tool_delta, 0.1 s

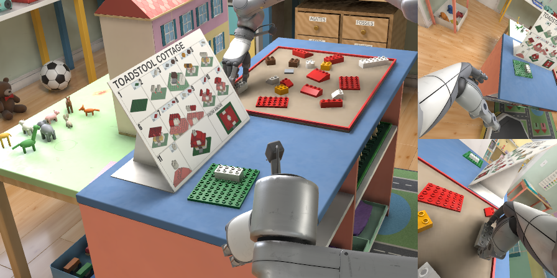R 53 687 1626, 0 100 0, -59 0 -81, 38, tips 12 13 134, 16 89 135, 7 47 80, -11 44 70. L 68 540 682, 49 57 66, 84 -50 -19, 104, tips 9 10 133, 25 -112 135, 6 -113 135, -11 -113 131. Base. Camera 716, -3 48 88, 100 7 0

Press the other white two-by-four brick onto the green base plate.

R500500500500500500484t502531494i503471494m500500497r500500498 L500500500 B500500500
